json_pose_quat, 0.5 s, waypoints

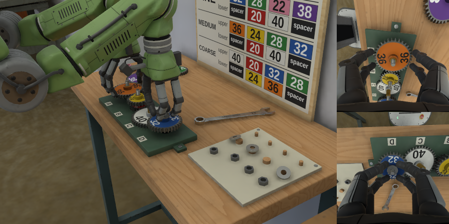R 416 -185 71, 0 0 -100, 0 100 0, 14, tips 19 -16 146, 18 15 147, -18 15 146, -18 -15 146. L 416 39 56, 0 -1 -100, 100 9 0, 84, tips 18 51 147, 18 -50 146, -18 -50 147, -18 50 146. Base. Camera 92 -864 466, 39 79 -47, 88 -47 -7
{"right": {"position": [0.416, -0.185, 0.071], "rotation": [0.000, 0.000, -1.000, 0.000], "gripper": 0.014, "thumb": [0.019, -0.016, 0.146], "index": [0.018, 0.015, 0.147], "middle": [-0.018, 0.015, 0.146], "ring": [-0.018, -0.015, 0.146]}, "left": {"position": [0.416, 0.039, 0.056], "rotation": [0.005, 0.675, 0.738, -0.003], "gripper": 0.084, "thumb": [0.018, 0.051, 0.147], "index": [0.018, -0.050, 0.146], "middle": [-0.018, -0.050, 0.147], "ring": [-0.018, 0.050, 0.146]}, "base": [0.000, 0.000, 0.000]}

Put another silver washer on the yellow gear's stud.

{"right": {"position": [0.416, -0.185, 0.081], "rotation": [0.001, 0.000, -1.000, 0.000], "gripper": 0.019, "thumb": [0.019, -0.017, 0.147], "index": [0.018, 0.018, 0.147], "middle": [-0.018, 0.018, 0.147], "ring": [-0.018, -0.018, 0.147]}, "left": {"position": [0.416, 0.039, 0.066], "rotation": [0.005, 0.675, 0.738, -0.002], "gripper": 0.094, "thumb": [0.018, 0.056, 0.147], "index": [0.018, -0.055, 0.146], "middle": [-0.018, -0.055, 0.147], "ring": [-0.018, 0.055, 0.146]}}
